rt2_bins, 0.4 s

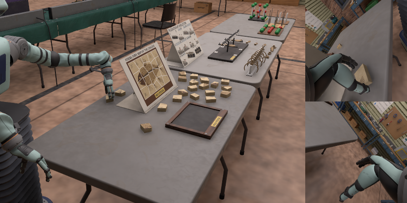R 451 -299 106, 0 0 -100, 100 -9 0, 81, tips 13 -10 103, 18 89 104, 3 90 105. L 437 490 36, 0 0 -100, -58 81 0, 62, tips 13 -2 105, 18 -76 105, 3 -77 105. Base. Camera 968 -1031 771, -16 88 -44, 98 19 2

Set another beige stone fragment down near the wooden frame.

0 128 128 128 128 128 128 0 128 128 128 128 128 128 128 128 128 128 128 120 128 128 128 128 128 119 128 128 138 128 128 139 128 128 128 128
